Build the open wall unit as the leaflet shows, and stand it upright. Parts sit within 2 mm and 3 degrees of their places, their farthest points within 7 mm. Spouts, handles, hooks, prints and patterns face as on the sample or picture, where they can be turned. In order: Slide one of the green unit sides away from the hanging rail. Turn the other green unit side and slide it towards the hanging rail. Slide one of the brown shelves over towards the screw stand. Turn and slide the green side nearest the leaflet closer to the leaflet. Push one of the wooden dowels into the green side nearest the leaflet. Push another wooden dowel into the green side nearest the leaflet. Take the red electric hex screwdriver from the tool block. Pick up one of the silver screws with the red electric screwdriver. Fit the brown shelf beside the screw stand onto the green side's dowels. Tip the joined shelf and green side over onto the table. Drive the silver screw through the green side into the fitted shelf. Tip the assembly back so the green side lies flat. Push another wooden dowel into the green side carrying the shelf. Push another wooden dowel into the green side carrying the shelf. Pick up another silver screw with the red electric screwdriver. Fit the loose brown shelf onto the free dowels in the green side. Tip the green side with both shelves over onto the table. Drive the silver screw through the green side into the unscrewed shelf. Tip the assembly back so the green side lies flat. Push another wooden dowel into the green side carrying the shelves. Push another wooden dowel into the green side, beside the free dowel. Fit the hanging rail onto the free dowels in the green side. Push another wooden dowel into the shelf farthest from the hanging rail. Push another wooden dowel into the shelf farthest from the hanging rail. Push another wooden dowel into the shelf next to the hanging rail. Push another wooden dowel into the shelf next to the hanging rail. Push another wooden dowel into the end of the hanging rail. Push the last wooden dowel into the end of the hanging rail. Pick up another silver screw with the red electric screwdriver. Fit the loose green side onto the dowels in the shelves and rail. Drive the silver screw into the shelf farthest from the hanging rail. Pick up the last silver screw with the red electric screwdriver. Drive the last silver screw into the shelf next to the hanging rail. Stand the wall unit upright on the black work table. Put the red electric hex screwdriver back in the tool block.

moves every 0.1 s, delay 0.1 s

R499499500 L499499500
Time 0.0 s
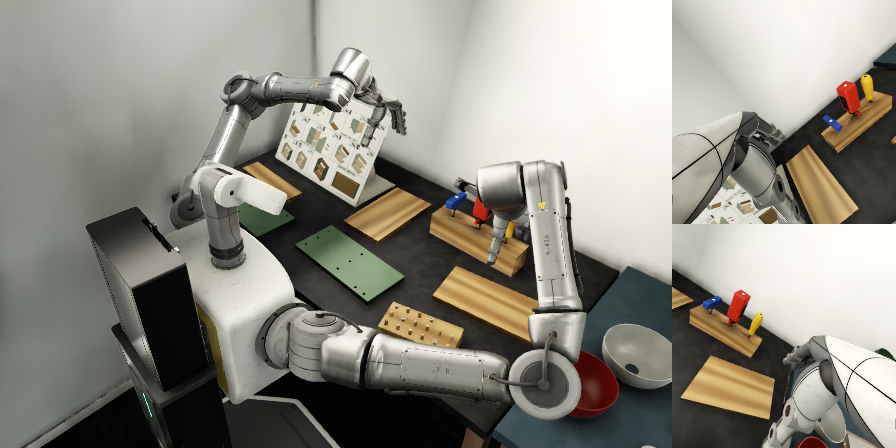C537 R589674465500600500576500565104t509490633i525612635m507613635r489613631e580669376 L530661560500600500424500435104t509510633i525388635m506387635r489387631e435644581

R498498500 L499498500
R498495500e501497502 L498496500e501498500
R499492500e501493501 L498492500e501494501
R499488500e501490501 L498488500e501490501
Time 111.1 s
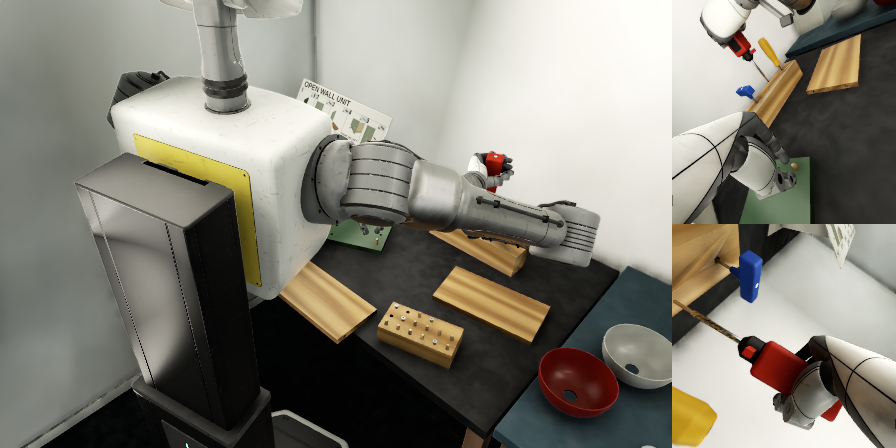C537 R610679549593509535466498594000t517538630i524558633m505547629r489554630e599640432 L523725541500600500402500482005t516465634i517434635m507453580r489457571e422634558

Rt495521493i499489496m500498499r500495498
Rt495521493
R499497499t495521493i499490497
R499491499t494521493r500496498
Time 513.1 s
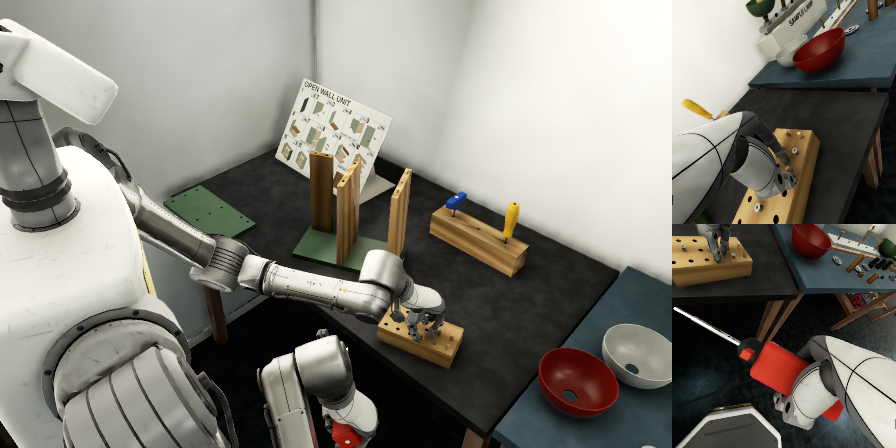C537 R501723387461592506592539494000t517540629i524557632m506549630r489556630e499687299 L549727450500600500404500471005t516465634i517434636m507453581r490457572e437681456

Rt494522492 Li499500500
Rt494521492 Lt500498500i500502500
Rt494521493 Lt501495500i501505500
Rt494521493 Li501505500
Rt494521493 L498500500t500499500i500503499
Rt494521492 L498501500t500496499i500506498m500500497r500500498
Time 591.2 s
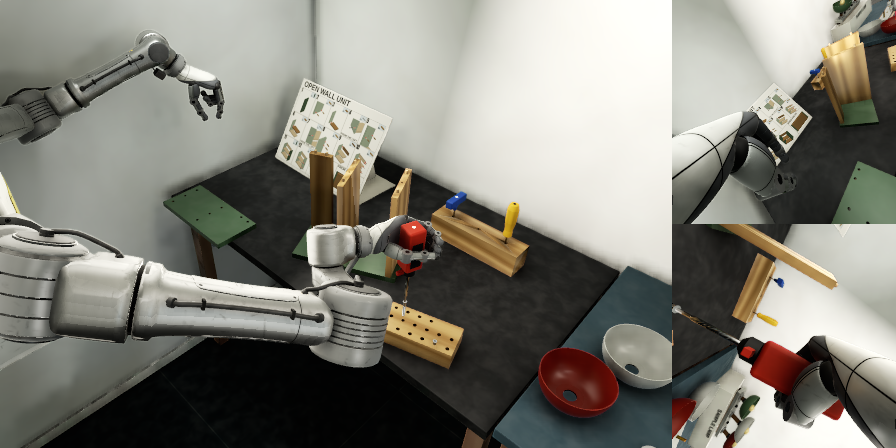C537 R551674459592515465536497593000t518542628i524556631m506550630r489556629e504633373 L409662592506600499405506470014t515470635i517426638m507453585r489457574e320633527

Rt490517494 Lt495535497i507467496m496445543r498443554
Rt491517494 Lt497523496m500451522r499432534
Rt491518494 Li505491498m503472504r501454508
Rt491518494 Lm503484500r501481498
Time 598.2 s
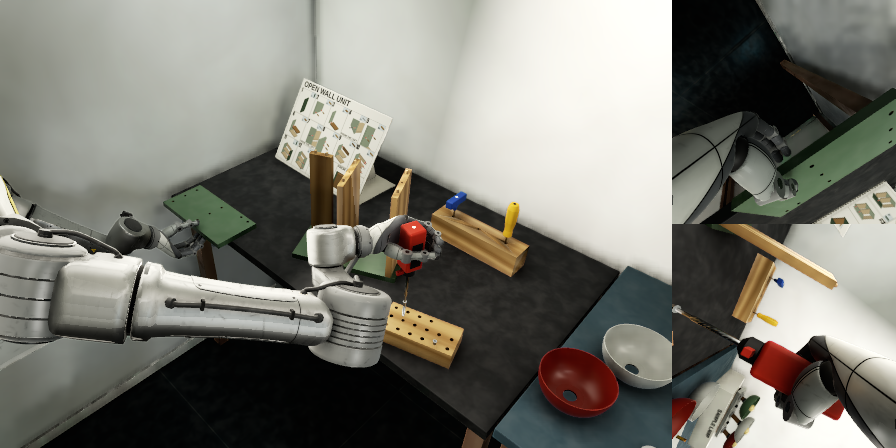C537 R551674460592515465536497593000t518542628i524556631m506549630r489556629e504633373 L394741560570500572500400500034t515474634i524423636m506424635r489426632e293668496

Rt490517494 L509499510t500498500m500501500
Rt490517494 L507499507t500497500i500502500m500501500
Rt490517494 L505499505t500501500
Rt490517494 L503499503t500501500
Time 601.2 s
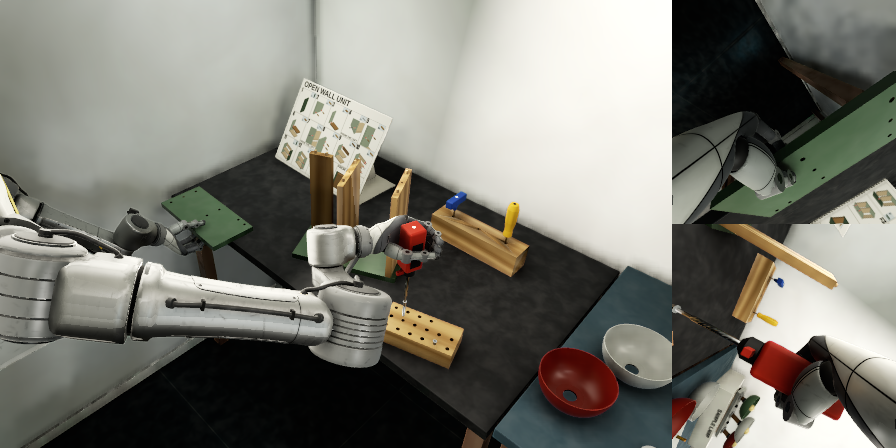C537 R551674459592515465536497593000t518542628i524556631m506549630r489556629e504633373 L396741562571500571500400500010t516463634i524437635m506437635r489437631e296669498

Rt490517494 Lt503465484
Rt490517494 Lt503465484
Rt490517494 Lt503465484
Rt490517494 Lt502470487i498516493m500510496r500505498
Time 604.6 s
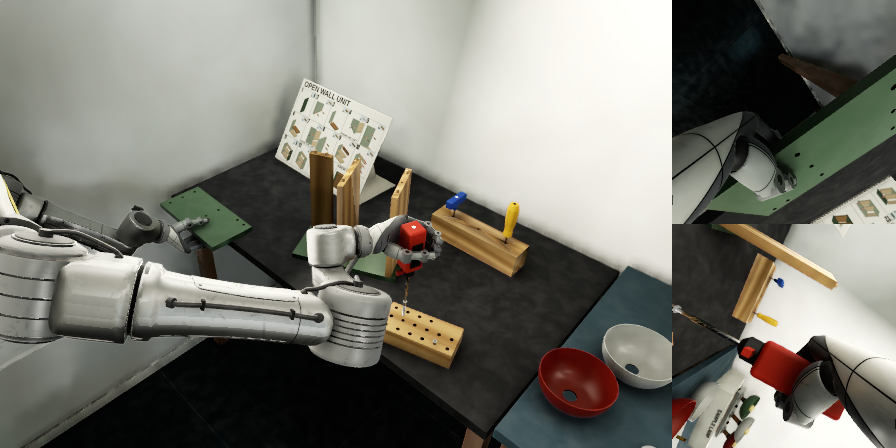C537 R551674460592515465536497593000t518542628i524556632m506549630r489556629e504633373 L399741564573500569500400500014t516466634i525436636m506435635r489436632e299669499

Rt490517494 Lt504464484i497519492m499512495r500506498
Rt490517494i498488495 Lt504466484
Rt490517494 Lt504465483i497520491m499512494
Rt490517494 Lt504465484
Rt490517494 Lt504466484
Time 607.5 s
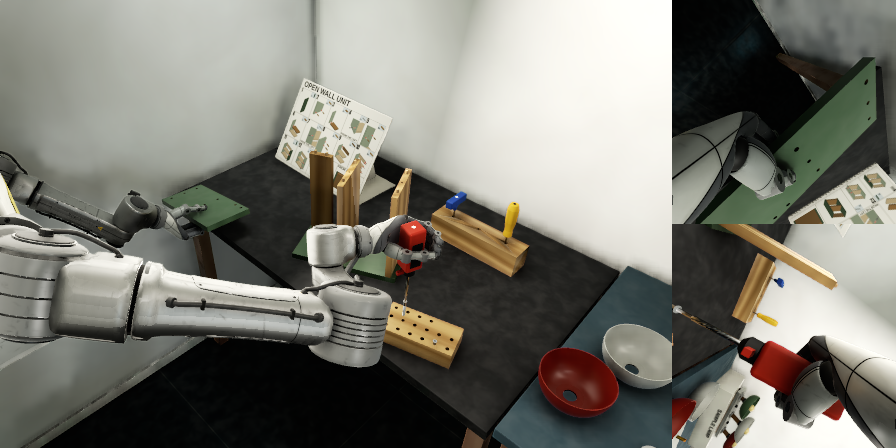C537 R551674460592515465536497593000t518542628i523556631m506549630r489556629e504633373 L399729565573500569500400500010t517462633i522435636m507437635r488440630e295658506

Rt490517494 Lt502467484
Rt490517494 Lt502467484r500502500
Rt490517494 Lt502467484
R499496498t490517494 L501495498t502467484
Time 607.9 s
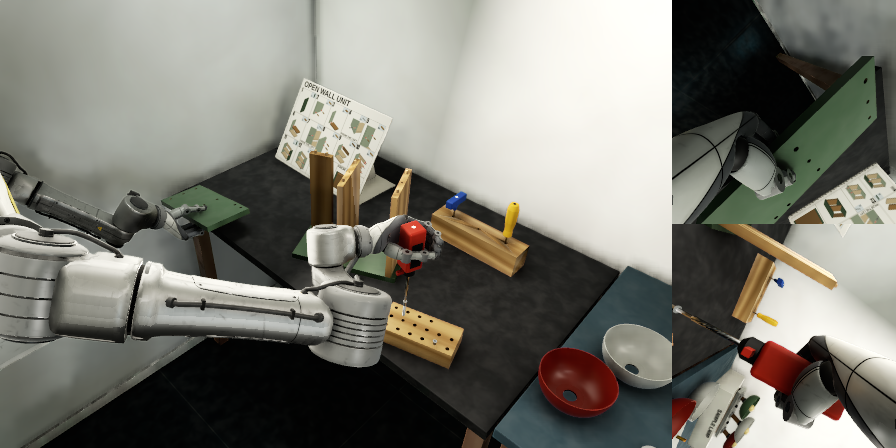C537 R551674460592515465536497593000t518542628i523556631m506549630r489556629e504633373 L399729565573500569500400500010t517462633i523435636m507437635r488440631e295658506

R499490498501500500500t490517494 L506489496502501498500t502467484r500503499
R500482498502500500500t490517494 L512482494502502496500t502467484i499525489
R500474498503500499500t490517494 L518474491502503494500t502467484
R500468498505500498500t490517494 L523466490503504493500t502467484
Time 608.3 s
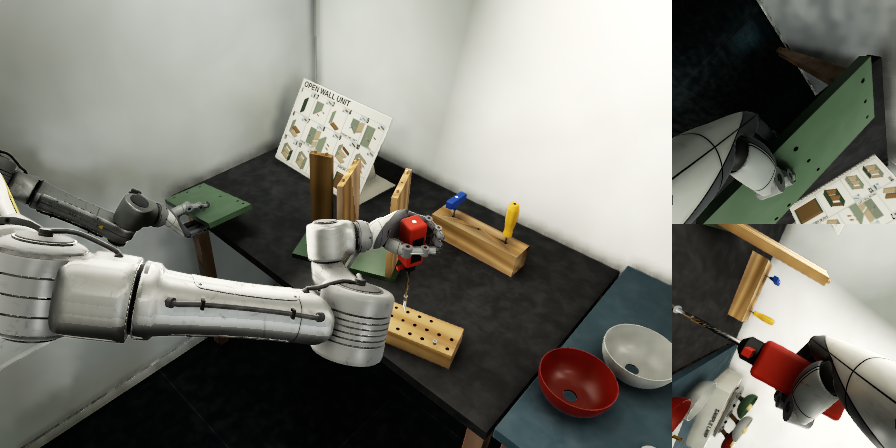C537 R551669460593515465536495593000t518542628i523556631m506549630r489556629e505631372 L403723563574496567496400499010t517462633i520434635m507437635r488441631e295658506

R500463499507500497500t490517494e505486499 L526462488503505492500t501467485
R499463499507500496500t490517494e504486500 L527459487503505491500t501467485i502526489e505501502
R499467498507500496500t490517494e503489500 L527457487503505491500t501467485e506500502
R499472499507500497500t490517494e502492500 L527457486503505492500t501467485e508497505
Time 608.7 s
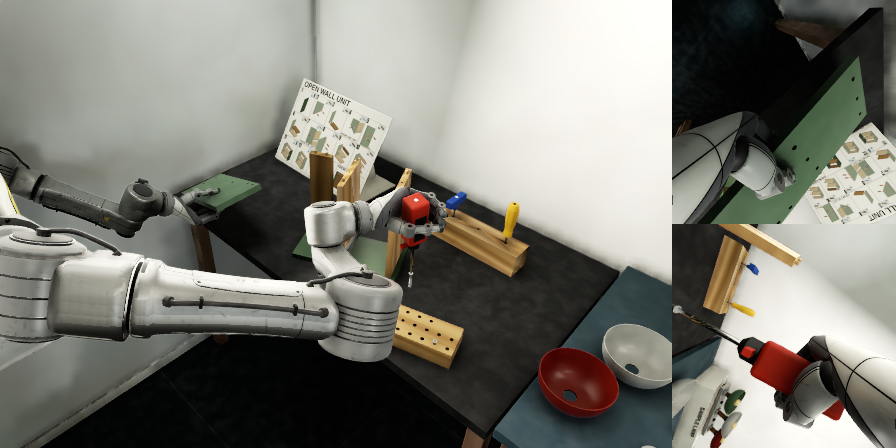C537 R551654460593513467535485592000t518542628i523556631m506549630r489556629e507625370 L415707558577485562483401497010t517462633i519434635m506438635r488442631e295657508

R500479498505500497500t490517494e501495501 L526456486502505492500t500467484i503527488
R500486498503501498500t490517494e500498503 L525456486502505493500t500467484
Rt490517494e500499503 L525456486503504493500t500467484
R499497499501500500500t490517494 L524456486502504493500t500467484i501526488m499512494
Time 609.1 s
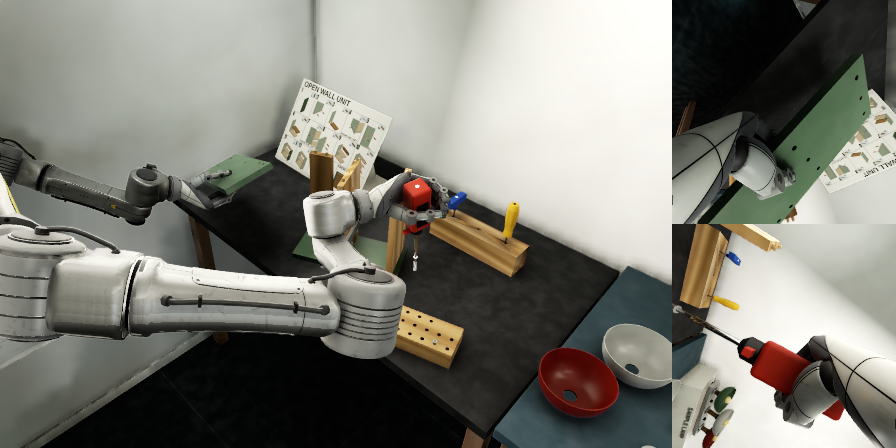C537 R551647460594512467535477591000t518542628i523556631m506549630r489556629e508623369 L426688552579475556472404496010t517462633i521435635m507437635r488441631e299654511

Rt490517494 L524455486502504493500t499467485i500526489
Rt490517494 L524455486503504493500t499467485
Rt490517494 L524455486503505492500t499467484i499525489
Rt490517494 L524455487502505492500t499465483i495518492
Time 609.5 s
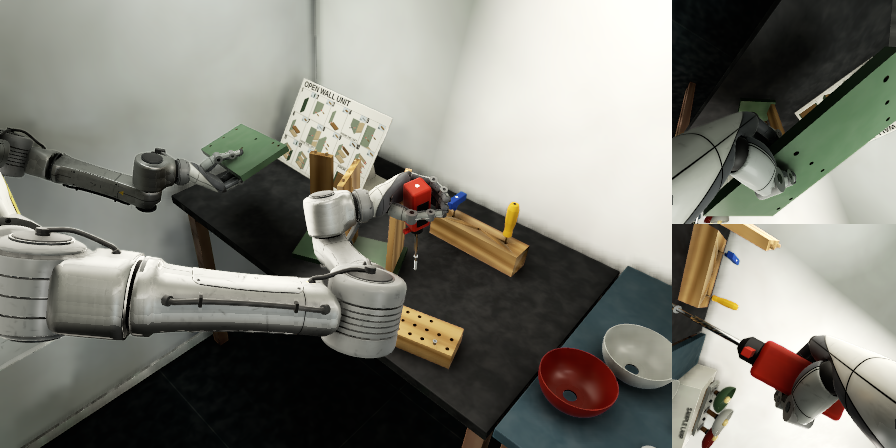C537 R551647460594512467535477591000t518542628i523556631m506549630r489556629e508622369 L437669547579465551462408496010t516464634i529439635m507438635r488438632e304650515

Rt490517494 L525456488502505492500t500464483i492513495m499511495r500506498
Rt490517494 L526456488502505492500t500463483i492510496m499509496
Rt490517494 L526456488503505492500t500464483i495516493m499510495
Rt490517494 L525458489503505492500t499467485i497524489m500512494
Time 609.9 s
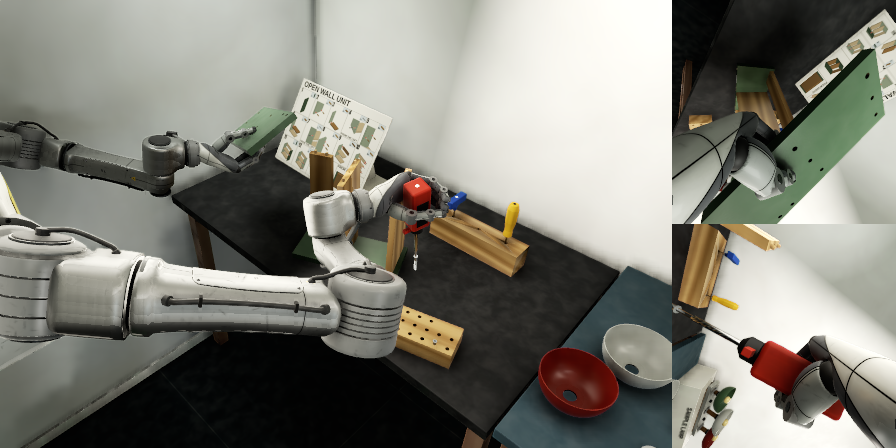C537 R551647460594512467535477591000t518542628i523556631m506549630r489556629e508622369 L449650542578455544451413497010t517461633i525434636m506437636r488440632e312648519

Rt490517494 L521463490502505492500t499469486r501505498
Rt490517494 L517470492502504494500t499468486i493522491r501507497
Rt490517494 L512477493502503496500t500463483i491509496m499510495
Rt490517494 L508484496501502497500t501461482i493511496r500507497
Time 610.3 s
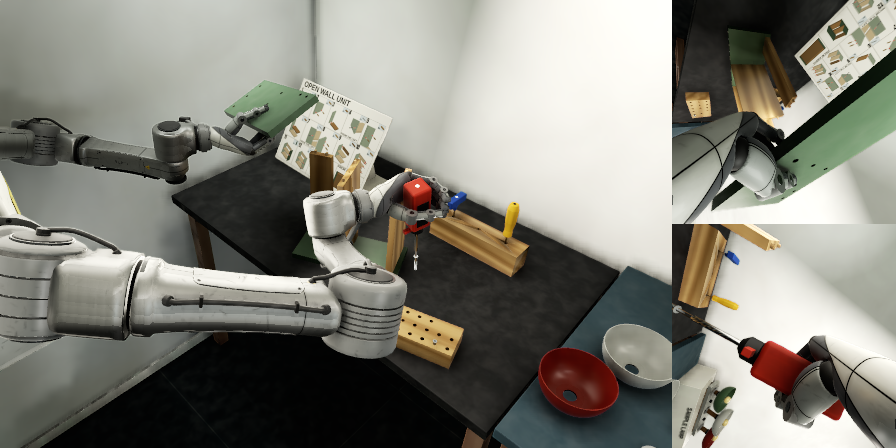C537 R551647460594512467535477591000t518542628i523556631m506549630r489556629e508622369 L458635538575446538442418498010t516466634i528440634m507439635r489439632e320647521

Rt490517494 L503491498501501498500t500464483i496519492r500503499
Rt490517494 Lt500467485i496524490m499511495
Rt490517494 Lt499468485r500506498
Rt490517494 Lt500467485i493522490
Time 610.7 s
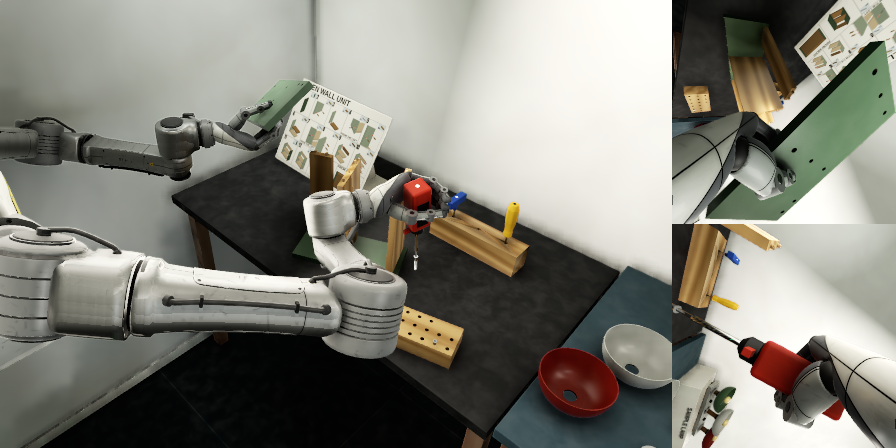C537 R551647460594512467535477591000t518542628i523556631m506549630r489556629e508622369 L460633538575444537441420499010t516463633i530437635m506437635r489438632e323647521

Rt490517494 Lt500465484i492517492r500509496
Rt490517494 Lt500465484i494518492
Rt490517494 Lt500466485i497524490r500503499 B503495500
Rt490517494 Lt500467485 B509483500
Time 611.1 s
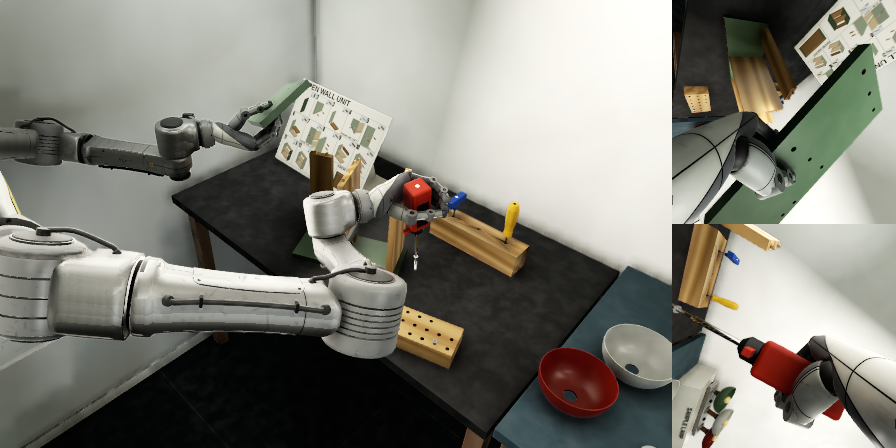C537 R551647460594512467535477591000t518542628i523556631m506549630r489556629e508622369 L460633538575444537441420499010t516462633i524435635m506438635r489440631e323647521

Rt490517494 Lt500467484i499525489 B516470499
Rt490517494 Lt499468485i503528488 B521460498
Rt490517494 Lt499468485 B525452498
Rt490517494 L502498497t498468485i503528488 B527449498
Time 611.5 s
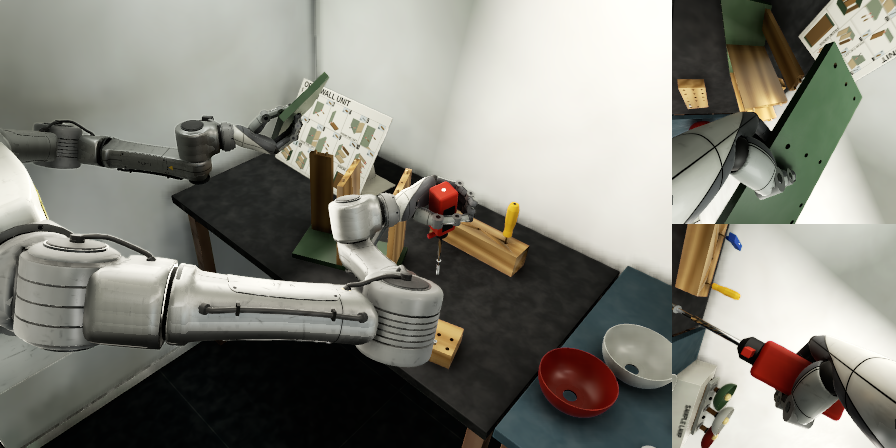C537 R567647455594512467535477591000t518542628i523556631m506549630r489556629e520623365 L476633533575445536441419499010t517462633i519433636m505438635r489443631e336647518

Rt490517494 Lt498468485 B526451499
Rt490517494 Lt498468485i500527488 B523457499
Rt490517494 Lt498468485i498525489r500504498 B518466499
Rt490517494 Lt498468485i497524490r500505498 B511478499
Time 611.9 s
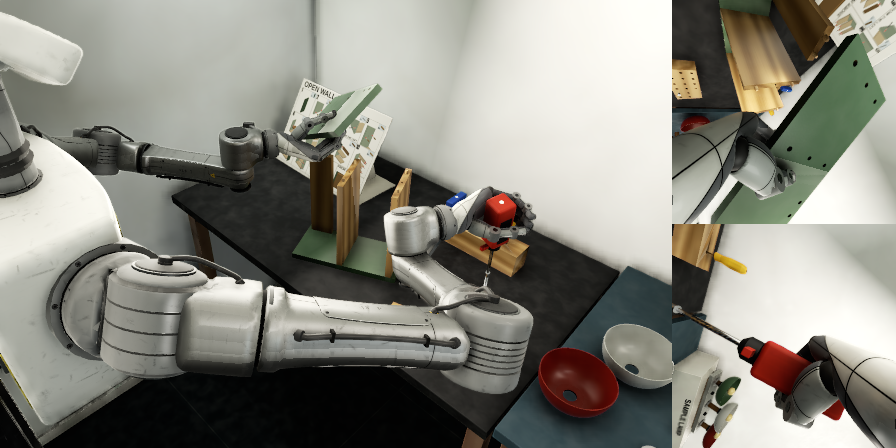C537 R590647447593512466536477591000t518542628i523556631m506549630r489556629e543622358 L500633526575445536441419499010t516462633i526435636m506438636r489440632e359647511

Rt490517494 Lt498467484i496522490 B504490499
Rt490517494 Lt498466484i494521491
Rt490517494 Lt498465484i493517492r500507497
Rt490517494 Lt498465484i494518492
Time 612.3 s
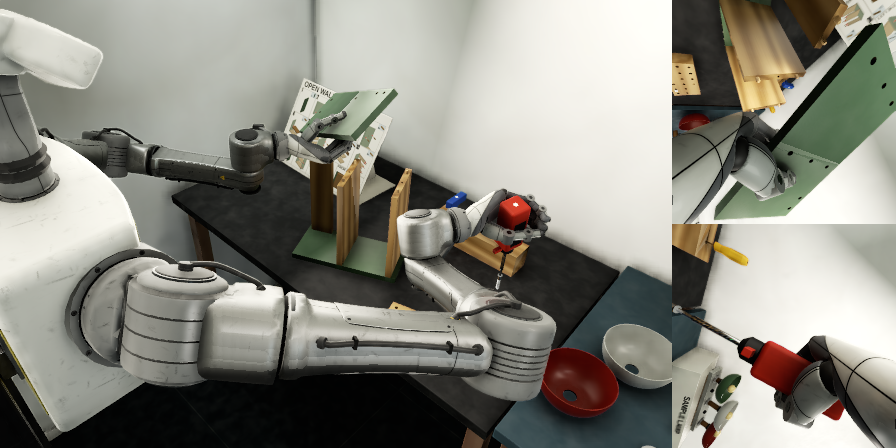C537 R593647445593511466536477591000t518542628i523556631m506549630r489556629e550622356 L503633524575444536440420499010t516464634i526437635m506438635r489440632e366647509

Rt490517494 Lt498466484i496521491r500504498
Rt490517494 Lt498466485i497523490
Rt490517494 Lt498467485
Rt490517494 Lt497467485i500525489
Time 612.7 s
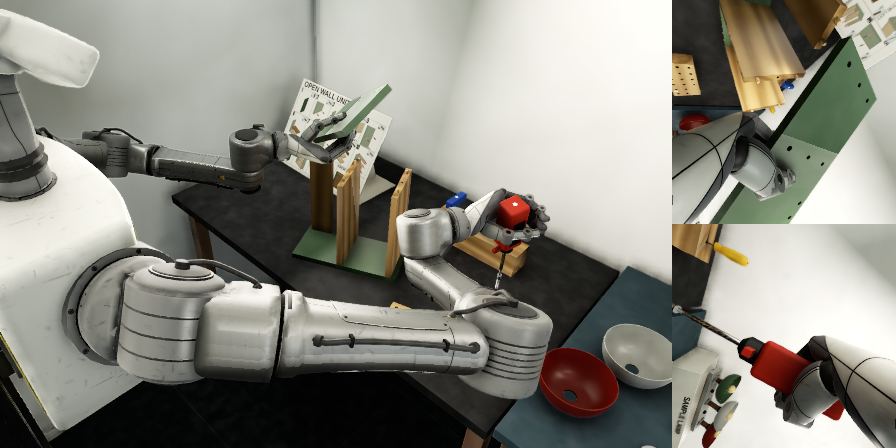C537 R594647446593512466536477591000t518542628i523556631m506549630r489556629e550622356 L504633524575444536441419499010t517462633i521435635m506438635r488442631e366647509

Rt490517494 Lt497468485r500502500
Rt490517494 Lt497468485i502526489
Rt490517494 L500496499t497467485i503527488
Rt490517494 L503488496498499498500t496467485
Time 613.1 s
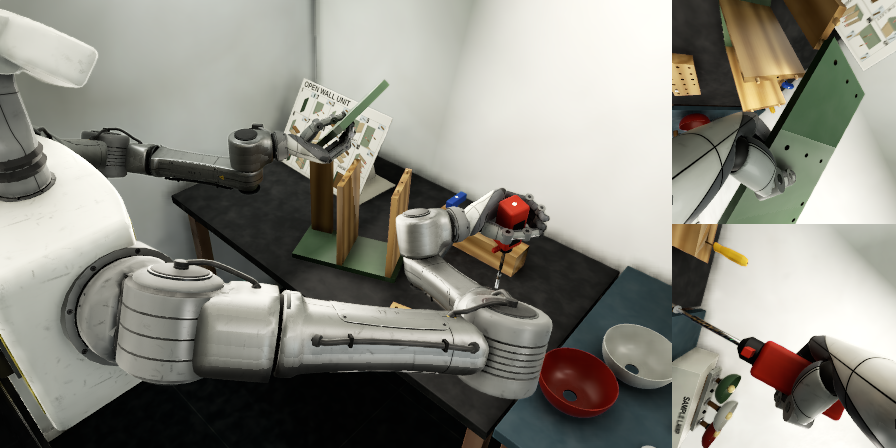C537 R593647445593512466536477591000t518542628i523556631m506549630r489556629e550622356 L503633524575444536441420499010t517462633i518435635m505439635r488443631e366647509

Rt490517494 L506478492495498496500t496467485
Rt490517494 L510466487492498493500t496467485i499524489
Rt490517494 L514455484490497491500t496467485
Rt490517494 L517447481488496490500t495468485i500525489
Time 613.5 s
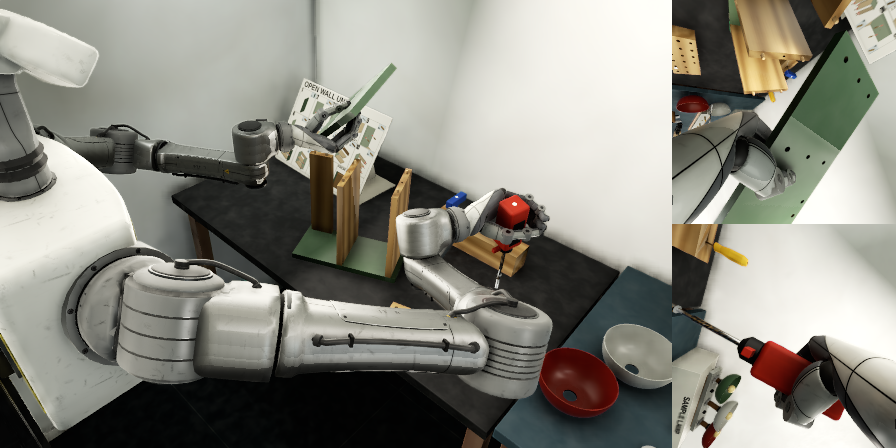C537 R594647446593512466536477591000t518542628i523556631m506549630r489556629e550622356 L507622521569443544434425505010t516462633i519435635m506438635r488442632e371645510

Rt490517494 L518442480487496489500t495468485i503527488r500501500
Rt490517494 L518441480486496487500t495468485i501527488
Rt490517494 L517441480485496487500t495467485i498522490r501505498
Rt490517494 L516445480485496486500t495467485i500523490r500503498
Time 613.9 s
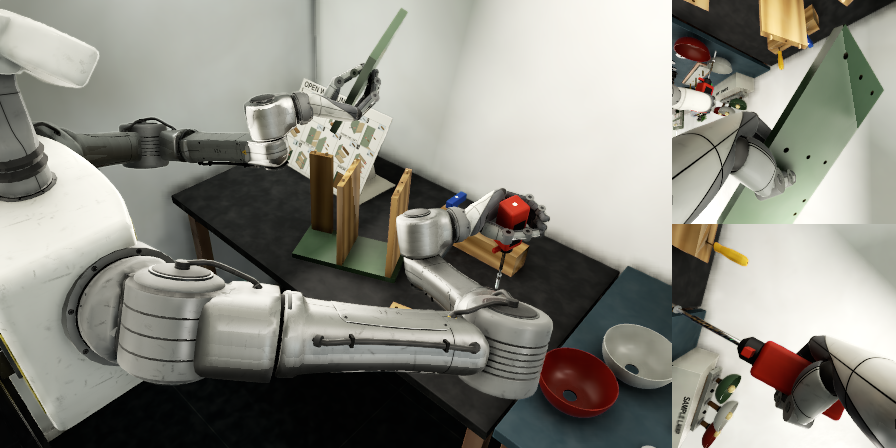C537 R594647445593512466536477590000t518542628i523556631m506549630r489556629e550622356 L515598514556443560422440515010t516463633i521435635m506438635r488442632e389642510

Rt490517494 L515449482485497485500t494467485i499524490r500501499
Rt490517494r499499500 L513456485485498485500t494467485i495519493r500506497
Rt490517494 L510461487485498485500t495464484i494512495m500510495r500509496
Rt490517494 L508468489486498484500t495465484i497517492r500506497
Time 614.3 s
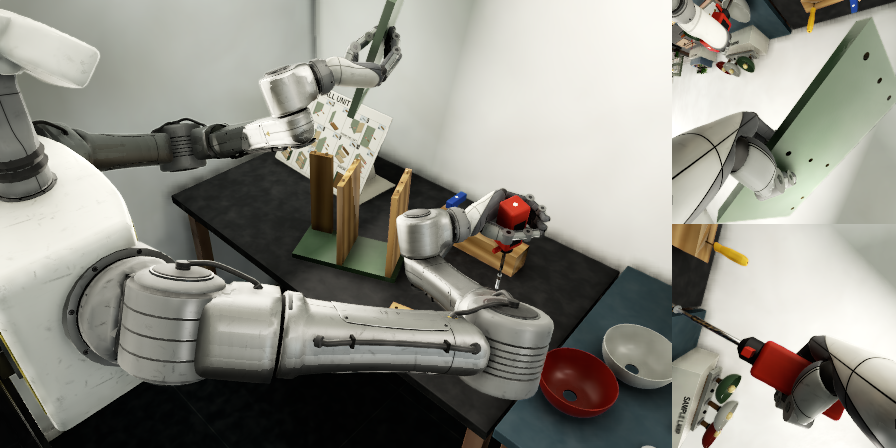C537 R594647445593512466536477590000t518542628i523556631m506549630r489556629e550622356 L521578508541449575410463524010t516464634i525437635m506439635r488441632e411639504

Rt490517494 L506474491486498484500t495466485i497520491
Rt490517494r500498499 L504480493487499484500t495466485
Rt490517494 L502483494487500483500t495466484i496518492
Rt490517494 L500489496487500483500t495466484i495517493
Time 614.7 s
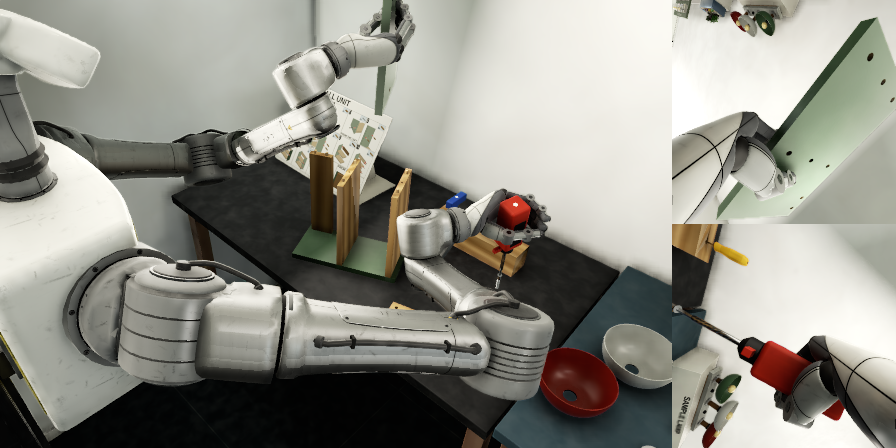C537 R594647445593512466536477590000t518542628i523556631m506549630r488555629e550622356 L524568505528458587404491526010t516464634i527438635m507438635r488439632e427641493

Rt490517494r500499500 L499494498488500483500t495466484e513508482
Rt490517494 L497499500488500482500t495466484e504503494
Rt490517494 L495503502488501482500t495466485i497519492e498501501
Rt490517494 L493509504489502482500t495466485e495507500
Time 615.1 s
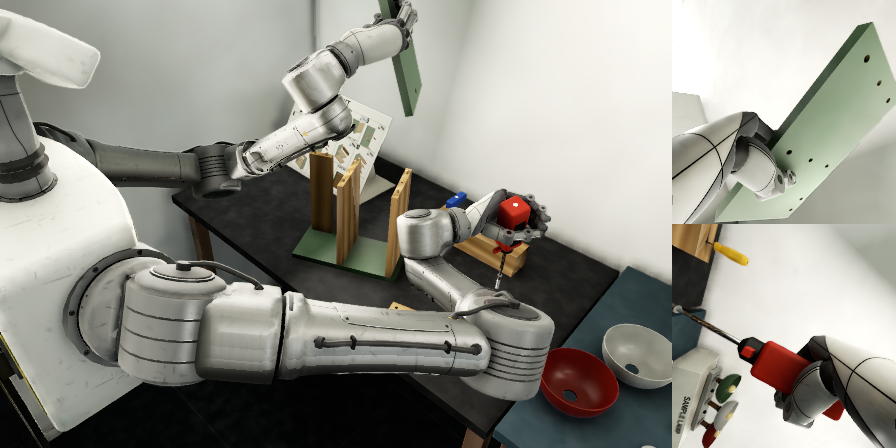C537 R594647445593512466536477590000t518542628i523556631m506549630r488555629e550622356 L524568505518470594406522525010t516464633i525437635m507438635r488440632e433644486

Rt490517494 L492514505490502482500t495466485e492510501
Rt490517494 L491519506490502481500t495466484e490516497
Rt490517494 L490522508490503481500t495465484e487518498
Rt490517494 L489527510491504481500t495465484e482518501
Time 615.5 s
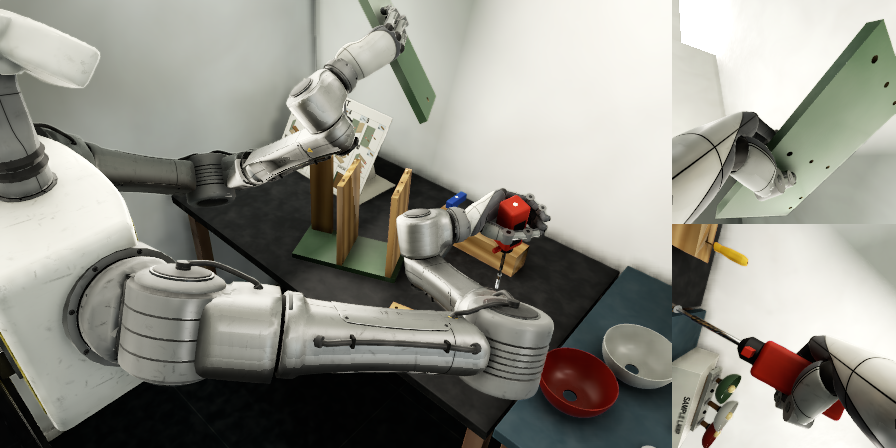C537 R594647445593512466536477590000t518542628i523556631m506549630r488556629e550622356 L521576507515482597417551522010t516464634i526438635m507438635r488439632e430648485

Rt490517494 L487531512491504480500t495465484e480521499
Rt490517494 L485536513491504480500t495465484i496517493e479525495
Rt490517494 L484540514492504480500t495465484e478530489
Rt490517494 L483543516493504480500t495465484
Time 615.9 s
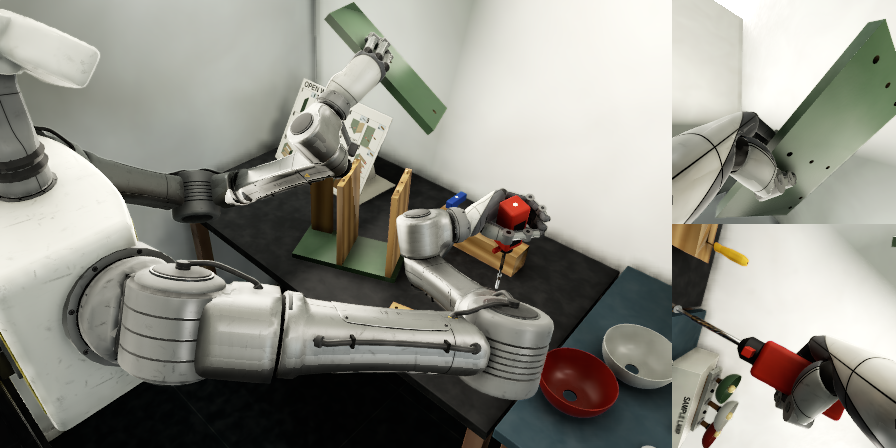C537 R594647445593512466536477591000t518542628i523556631m506549630r488555629e550622356 L516592513517490598437576518010t516465634i525438635m507438635r488439632e421659484

Rt490517494 L482547516493505479500t495465484m499509495
Rt490517494 L481549517493505479500t495465484i497518492
Rt490517494 L481551519493505479500t495465484
Rt490517494 L481552519493504479500t495465484
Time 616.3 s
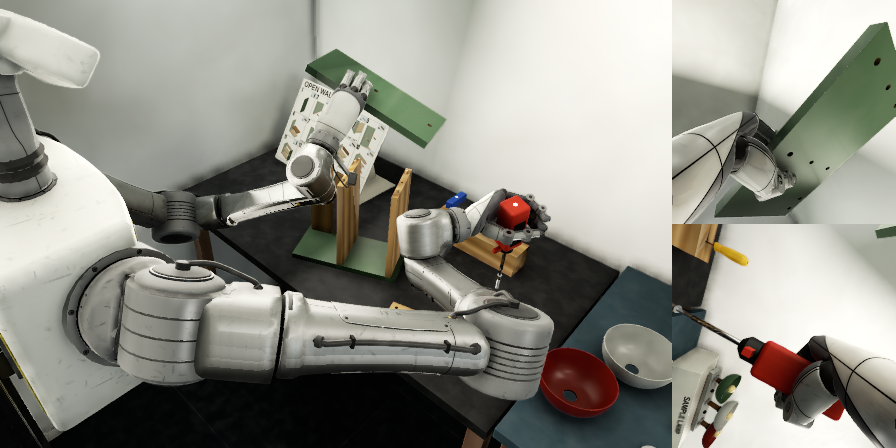C537 R594647445593512466536477591000t518542628i523556631m506549630r488555629e550622356 L509613520522494597464592513010t516465634i525438635m506438635r488439632e409670480

Rt490517494 L481552519494504479500t495465484i497517493
Rt490517494i499489495 L481552518494505479500t495464484
Rt490517494 L481551518493505480500t495464484
Rt490517494i499490496r501498499 L483546516493504482500t495464484i496515493m500509496
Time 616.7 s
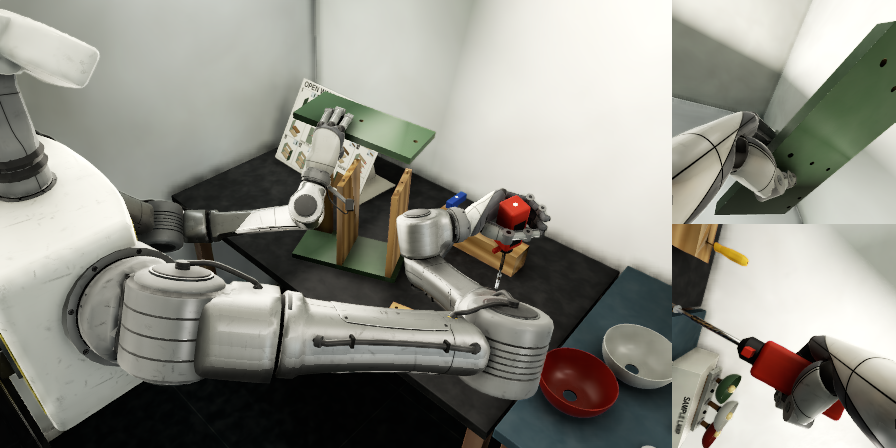C537 R594647445593512466536477591000t518542628i524555631m506549630r488556629e550622356 L502637528528495596495600506010t516465634i526439635m506439635r488439632e400675479

Rt490517494i498492497 L486539513495503484500t495464484r501507497
Rt490517494 L490531509496502488500t495464484i497516493
Rt490517494r500499500 L494522505497501493500t495464484m499508496
Rt490517494i499490496 L496515502t495464484r500506497
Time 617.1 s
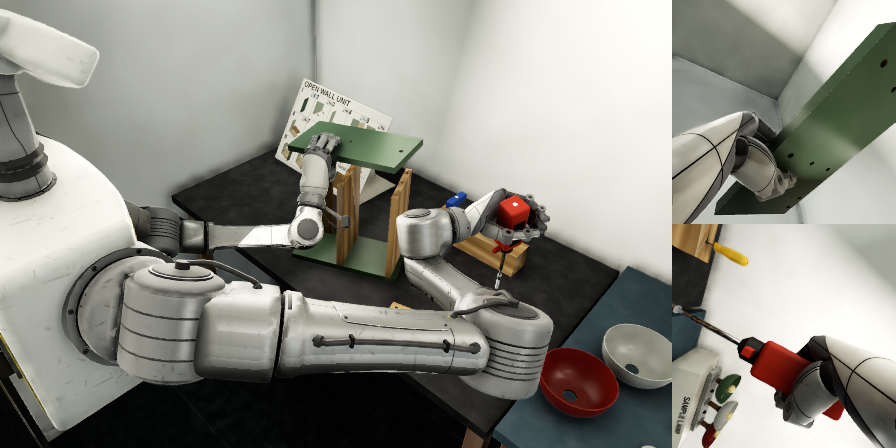C537 R594647445593512466536477591000t518542628i523556631m506549630r489555629e550622356 L497654533531495595515599500010t516465634i526439635m507439635r489439632e398678476

Rt490517494i499489496 L497510500t495464484i496515493
Rt490517494i499490496 L498506499t495464484
Rt490517494r500498499 L499504499499500499500t495464484
Rt490517494i498491496 Lt495464484i497516493r500505498
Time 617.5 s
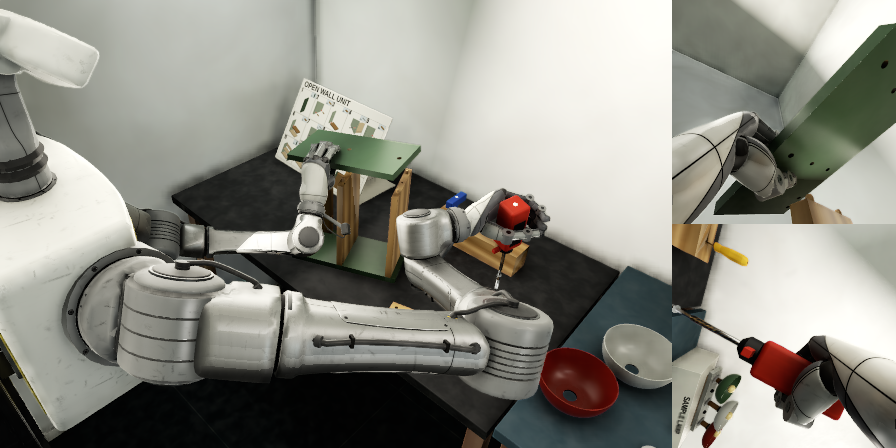C537 R594647445593512466536477591000t518542628i524555631m506549630r489556629e550622356 L497659533531496595516599499010t516465634i525439635m507439635r489439631e398679475

Rt490517494i498491497 L498499500t495464484
Rt490517494 Lt495464484
Rt490517494i499490496r500499500 Lt495464484
Rt490517494 Lt495464484
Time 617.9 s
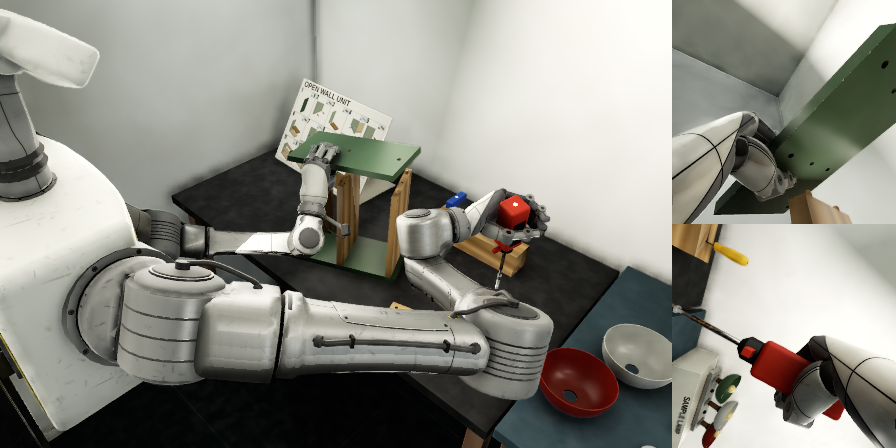C537 R594647445593512466536477591000t518542628i524556631m506549630r489555629e550622356 L497660533531496595516599499010t516465634i524439635m507439635r489439631e399679474

Rt490517494 Lt495464484
Rt490517494i498492497 Lt495464484
Rt490517494 L498497499500500498500t495464484
Rt490517494 Lt495464484
